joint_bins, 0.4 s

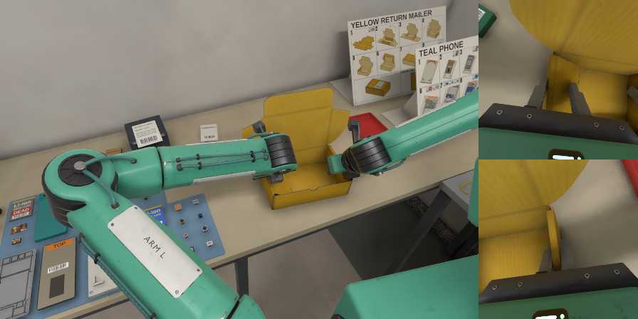R joints 114 26 -120 120 -121 67 -77, 583 -73 24, 61 1 -79, 2 -100 0, 9. L joints 114 41 -112 123 69 -65 89, 570 129 62, 53 -10 -84, -3 -99 10, 39. Torso joints 451. Base. Camera 15 308 687, 70 -12 -70, -20 -98 -3

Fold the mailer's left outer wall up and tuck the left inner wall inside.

128 128 128 128 128 128 128 14 125 110 112 130 93 106 155 78 128 128 128 128
